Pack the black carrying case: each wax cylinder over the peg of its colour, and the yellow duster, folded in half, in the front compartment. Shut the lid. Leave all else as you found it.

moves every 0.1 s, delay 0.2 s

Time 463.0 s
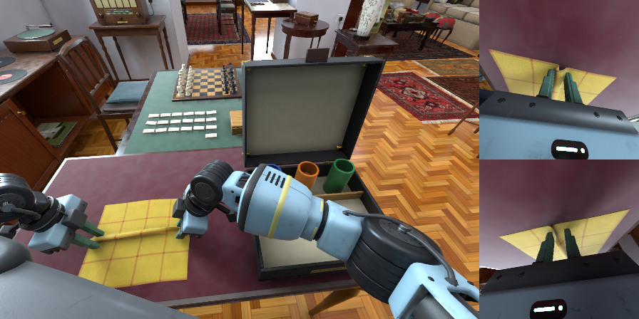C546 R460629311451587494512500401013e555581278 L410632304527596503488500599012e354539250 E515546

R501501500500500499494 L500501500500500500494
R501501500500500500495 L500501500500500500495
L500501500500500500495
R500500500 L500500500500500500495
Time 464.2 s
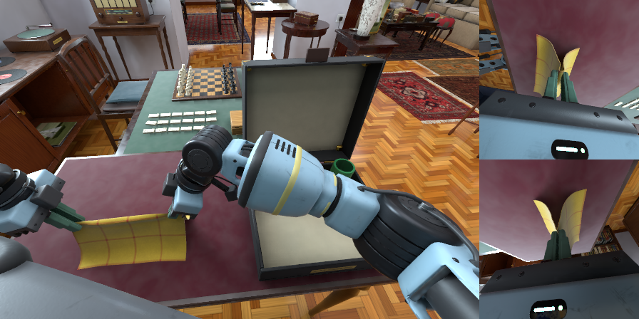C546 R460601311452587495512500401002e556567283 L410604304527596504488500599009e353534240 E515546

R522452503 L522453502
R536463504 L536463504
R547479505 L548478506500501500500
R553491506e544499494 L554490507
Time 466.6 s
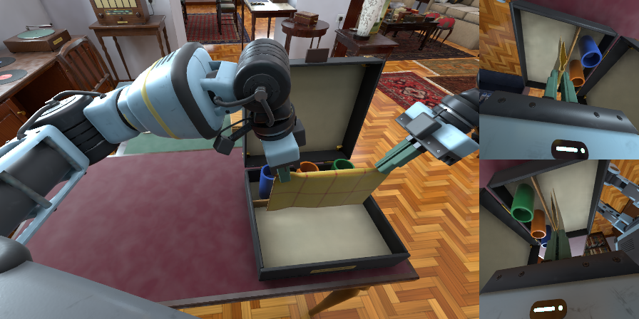C546 R573580322452587495510500400002e621559255 L523583317528596503491500600009e434553318 E515546

L500500500
hold
hold
R500511503 L499510503
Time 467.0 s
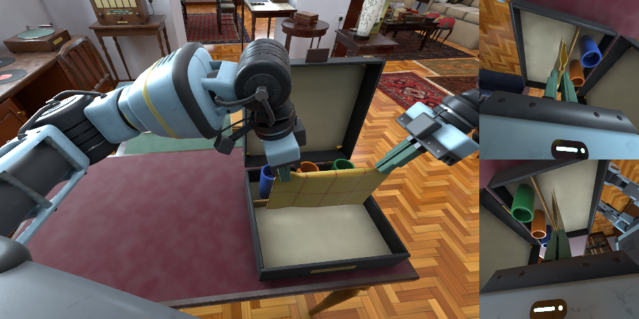C546 R573580322452587496509500400002e621559255 L523583317527596502491500600009e434553318 E515546

R500522505 L499521505
R499529506 L500529506
R499530505 L500530505
R501531498 L500530499
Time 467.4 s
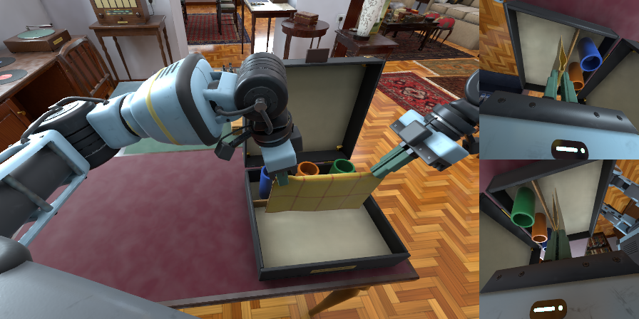C546 R573588324451587496509500400002e620562255 L522591319527596502491500600009e433557318 E515546

R501528491 L501528492
R502525484501500500500 L502526484501500500500
R502523479502500500500 L502524480502500500500
R502522478504500500500 L502522478504500500500
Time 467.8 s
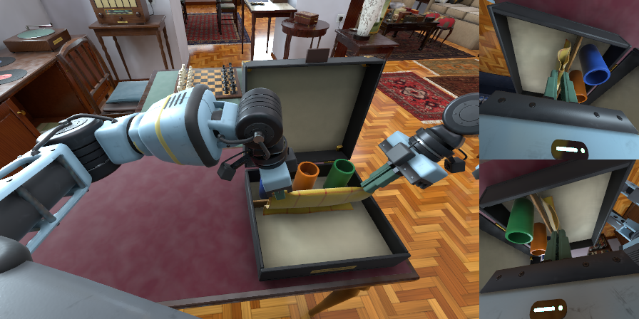C546 R573600320452587496509500400002e622568250 L523603316527596503491500600009e432564316 E515546

R502522478505500501500e515507472 L502522478504500500500
R502522478505500501500 L502522478505500501500
R502522478505500501500 L502522479505500501500
R502521479506500501500 L503522479506500501500
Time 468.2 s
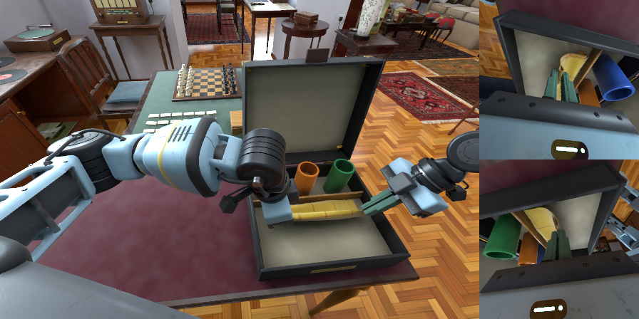C546 R574610311451587502509507401002e628572238 L523613306527596509491493599009e433570315 E515546

R502521479506500501500 L502521479506500500500
R502518481505499500500 L502518481505500500500
R502515484504499500524 L501515485504500501517
R501508491 L501509491
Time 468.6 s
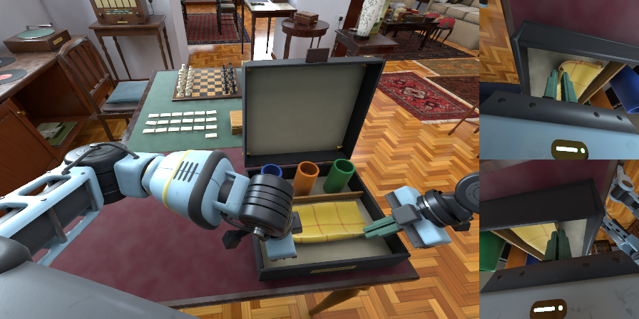C546 R575619302451586509509516402002e632574226 L524621297526595517491485598009e437575313 E515546

R500503497
hold
hold
hold
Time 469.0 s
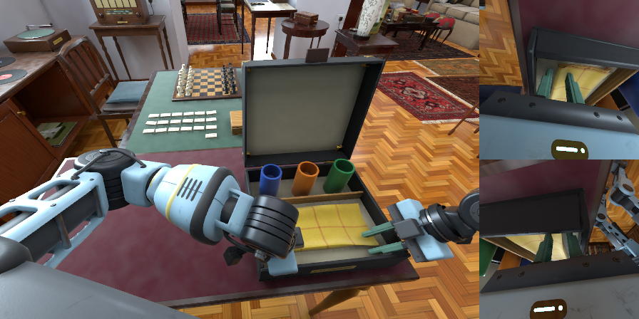C546 R575621300450586510510517402026e633574223 L525624295526595519491483598026e439577312 E515546

R503488500 L499489499
R506474500500500500540 L497477498
R507460501501499499540 L493465499e498480508
R505454504502497498540 L489459500500500500534e494476509
R499457511505493495531 L479462506498500500500
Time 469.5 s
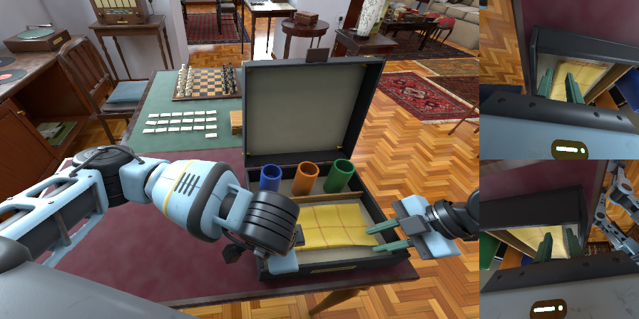C546 R577611300451586511510518402049e634571223 L523615294526595519491483598026e438572314 E515546

R492464519507488492500 L468470513497500500500
R487470522508486491500 L460479519496500500500
R486472523508486491500 L457483521496500499500
R487474523509487490500 L457485520495500499500
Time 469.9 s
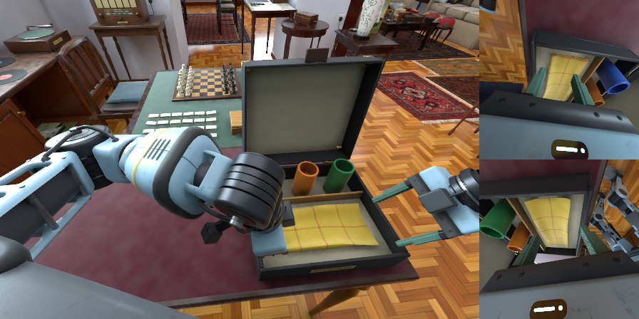C546 R575596305457589512524524406080e632566234 L513602298526595516491486599060e425564316 E515546

R487474522509486490500e487485531 L457485520495500500500
R488474522509486491500 L457485521496500500500
R488473523509487491500 L458485521496500500500
R487474523508487491500 L460486519496500500500
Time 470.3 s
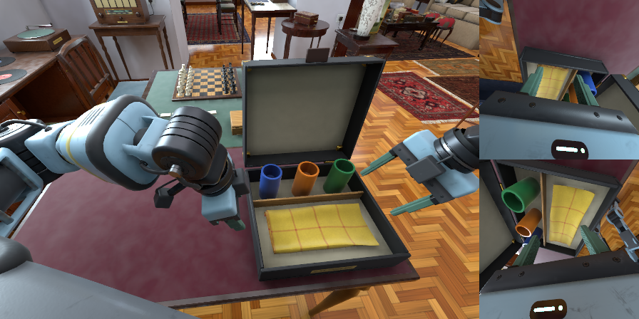C546 R569583316468593517549531419080e626561247 L492594309527596509491493599060e402560310 E515546

R487473523509486490500 L463487518496500500500
R487473523509486490500 L470490515497500500500
R487473523509487491500 L479493510498500500500
R488474523509487491500 L490496505
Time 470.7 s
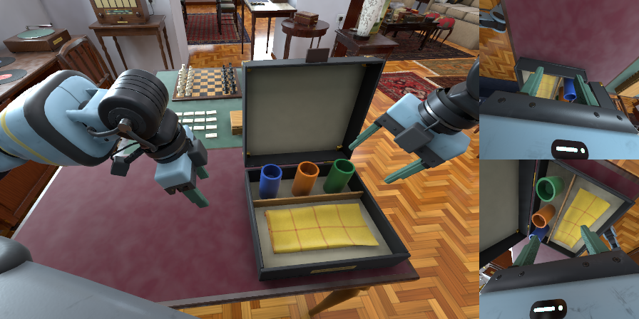C546 R563572326478595523569532435080e619554259 L476589316528596503491499600060e388556302 E515546

R488473523509486490500 L497499502
R487473523509486490500
R487473523509487491500
R487473523509487491500
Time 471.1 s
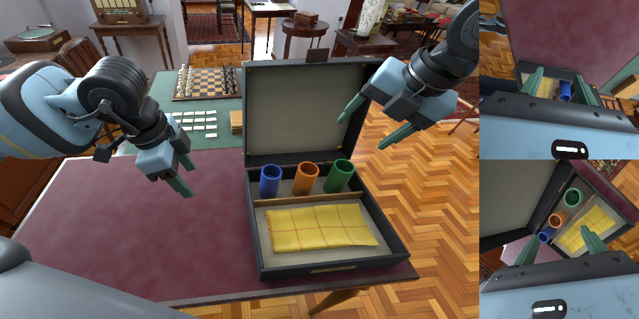C546 R558561334485594531583529452080e610545267 L474588318528596503491500600060e385556301 E515546

R486472524509486491500e481476512
R486472524509486490500
R487472523509487490500
R487473523509487491500
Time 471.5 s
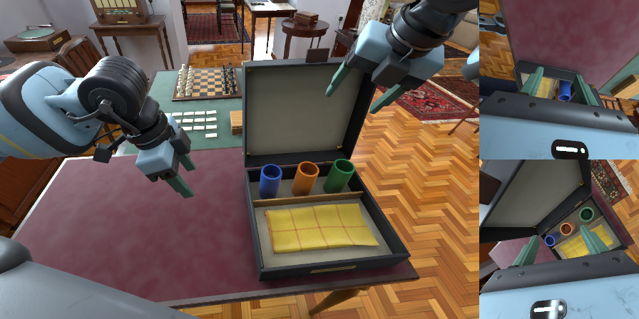C546 R553550345490591540594521474080e602536273 L474588318528596503491500600060e386556301 E515546

R487472523509487491500
R487473522509487491500
R487475521508488492500
R490480517506490493500
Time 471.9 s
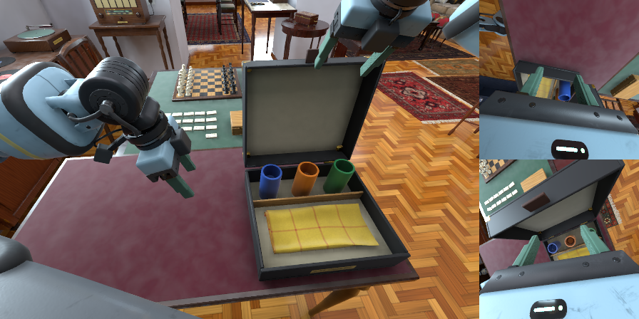C546 R547538355494586550599510496080e593528276 L474588318528596503491500600060e386556301 E515546

R493486512505493495500
R496493506
R499497502501499499500
hold
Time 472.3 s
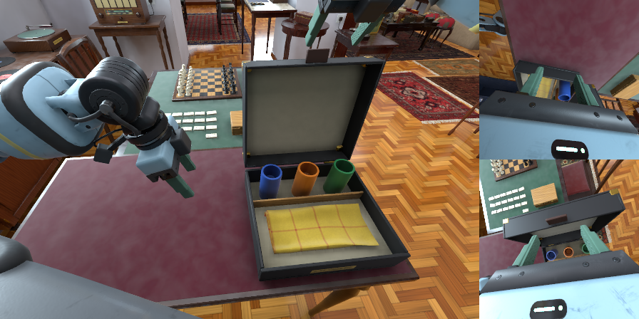C546 R543530361495582557600500509080e587524278 L474588318528596503491500600060e386556301 E515546

hold
R499508506500500501496
R498516513
R498522518500500500500
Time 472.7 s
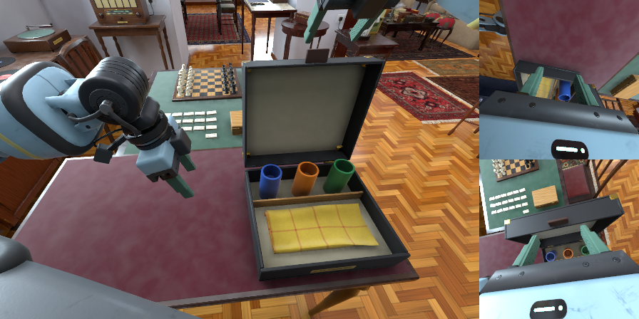C546 R543530361495582557600500509080e587524278 L474588318528596503491500600060e386556301 E515546

R497522520
R498520518
R498515513
R500509507
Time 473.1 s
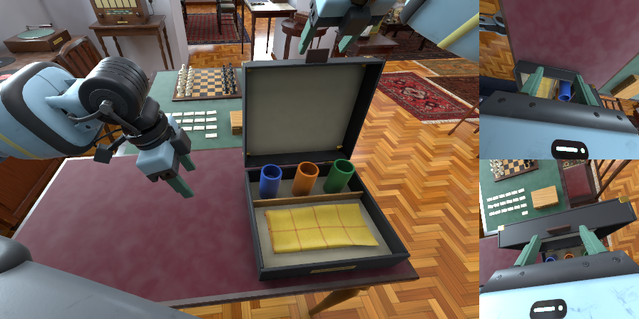C546 R541540370494582557600500510076e583528281 L474588318528596503491500600060e386556301 E515546

hold
hold
R500499500500499500467
hold
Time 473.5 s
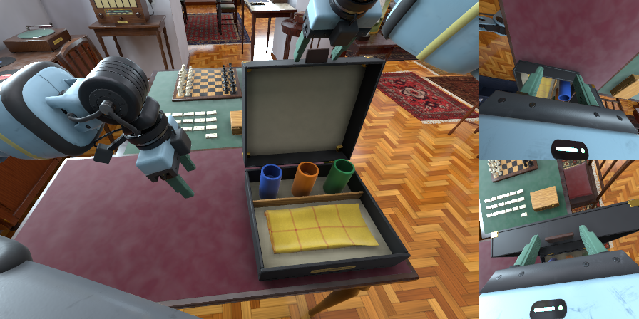C546 R541542372494582557600500509076e582530281 L474588318528596503491500600060e386556301 E515546

R499500500500500500500
hold
hold
hold
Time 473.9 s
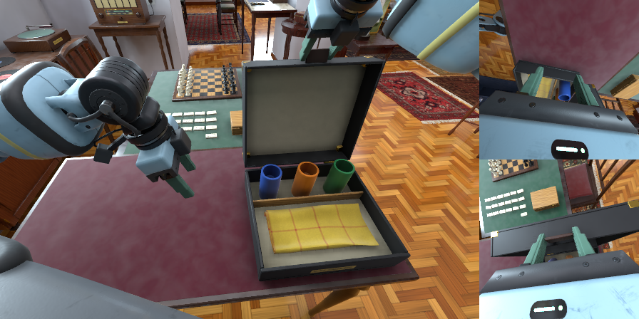C546 R542542372494582557600500510050e582530281 L474588318528596503491500600060e385556301 E515546

hold
R499500500500500500490
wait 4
R500499487499500499500e511497496
R501497473497500499500 Le501498501
R503497458494499499500
R503499449492498498500
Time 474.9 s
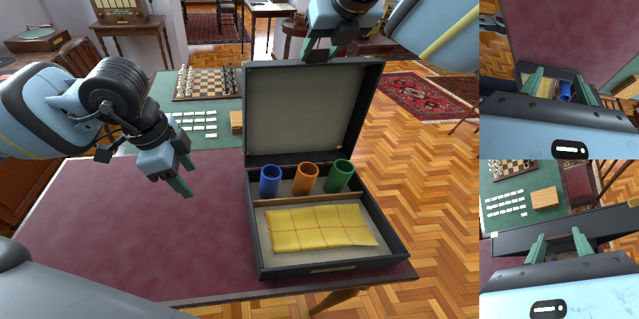C546 R542541367494583556600501508050e586529279 L474588317528596503491500600060e385555301 E515546

R504503444491498498500
R504507443490499498500
R504512443490499498500e525503486
R504515444490499498500e525494483
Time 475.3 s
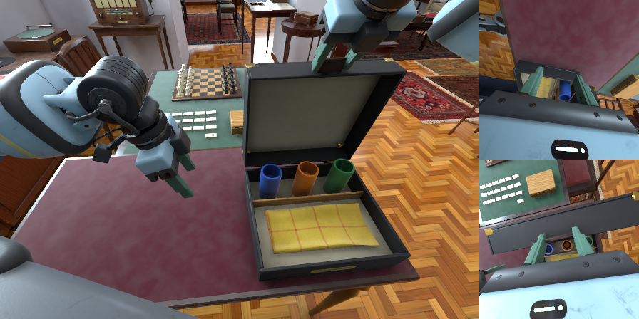C546 R544541344495588548600501509049e598531274 L474588317528596503491500600060e385555301 E515546

R503520446490499498500e524494482
R503524447491499498500e523494481
R503529449491499498500e522501482
R503532451490500498500e518509486
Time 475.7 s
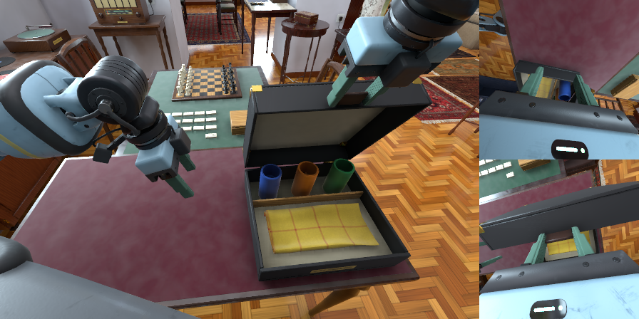C546 R546548324496592538600501509050e610530266 L474588318528596503491500600060e385555301 E515546

R502536455490500498500
R502539457490499498500
R501543461491499499500
R501546464491500498500
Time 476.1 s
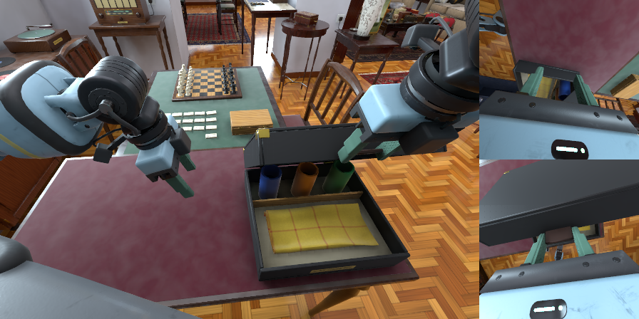C546 R549564302497596526600501509050e618536260 L474588318528596503491500600060e385555301 E515546

R500548469491500499500
R500550473491499499500
R500552477491499499500e504524494
R499553481491499499500
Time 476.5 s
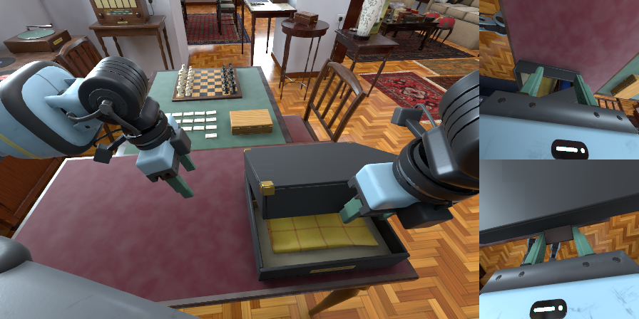C546 R550582290498599516600500509050e622546256 L474588318528596503491500600060e385555301 E515546

R499551486492500500500
R498548490493499500500
R498538494494499500500
R498527497495499500500
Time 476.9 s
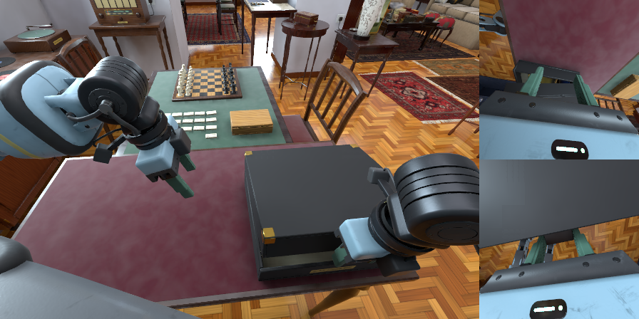C546 R550604282500600505600500509050e622557253 L474588318528596503491500600060e385555301 E515546

R498515498
hold
hold
hold
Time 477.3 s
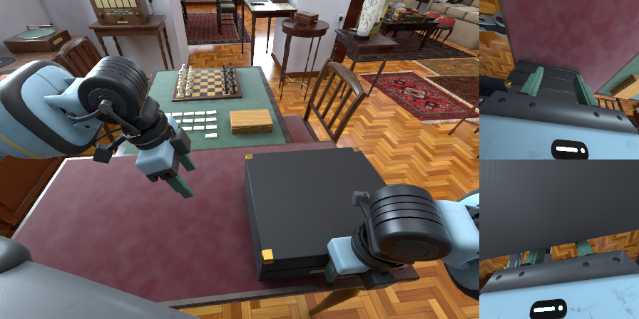C546 R551614281501600501600499509050e622561253 L474588318528596503491500600060e385555301 E515546

R498499500499499501524
hold
R499500500
hold
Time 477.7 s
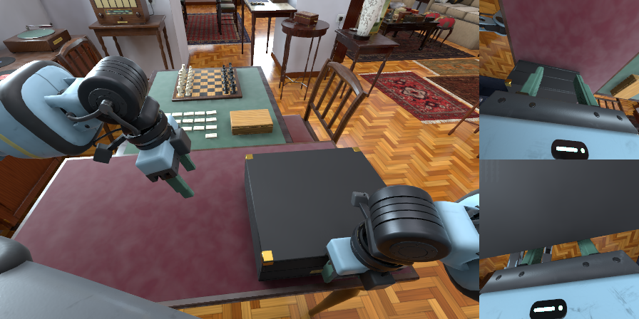C546 R550614281500600500600500509072e622561253 L474588318528596503491500600060e385555301 E515546

R500495500
R500485499
R502473498e502483502
R504464498e504477501
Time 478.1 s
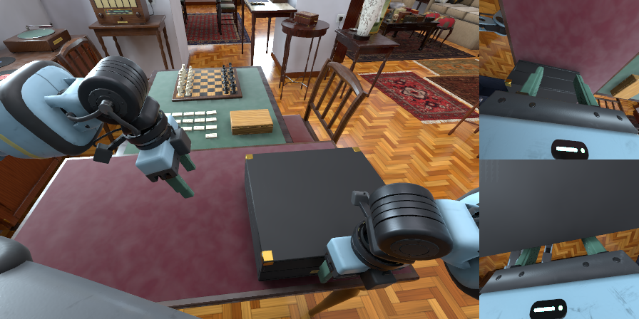C546 R550609280500600500600500510074e622560253 L474588318528596503491500600060e385555301 E515546

R510460500
R518460502
R524463504
R526467505
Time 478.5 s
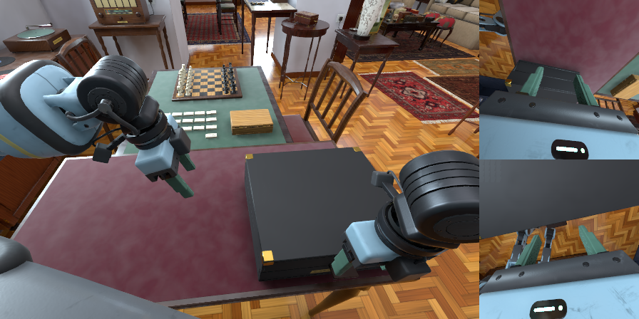C546 R555594280500600500600500510074e625550251 L474588317528596503491500600060e385555301 E515546

R523473505
R517480504
R510488502
R504495501
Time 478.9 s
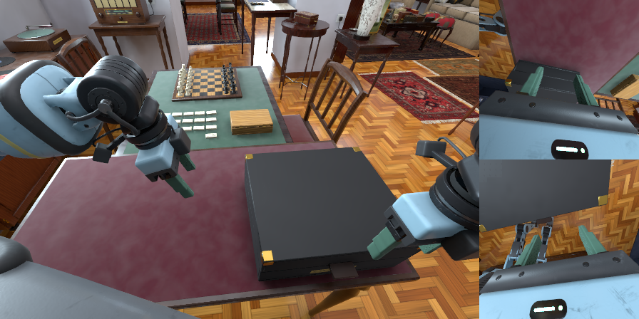C546 R564582282500600500600500510074e630544245 L474588317528596503491500600060e385555301 E515546

hold
hold
hold
hold
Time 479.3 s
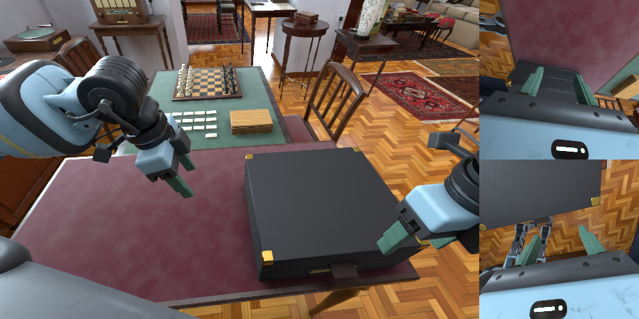C546 R565581282500600500600500510074e630544244 L474588317528596503491500600060e385555301 E515546

hold
hold
hold
hold
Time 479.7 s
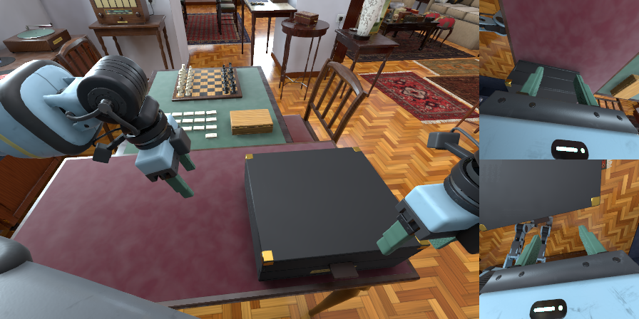C546 R565581282500600500600500510074e630544244 L474588317528596503491500600060e385555301 E515546

hold
hold
hold
hold
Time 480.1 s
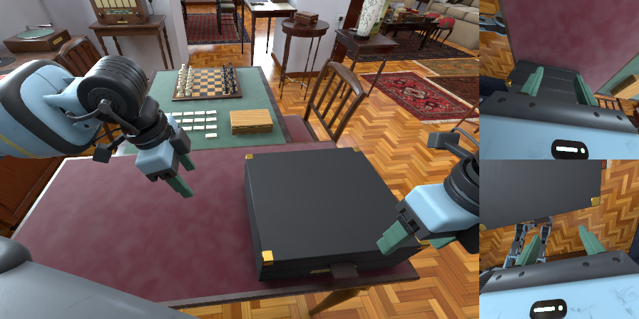C546 R565581282500600500600500510074e630544244 L474588317528596503491500600060e385555301 E515546

done
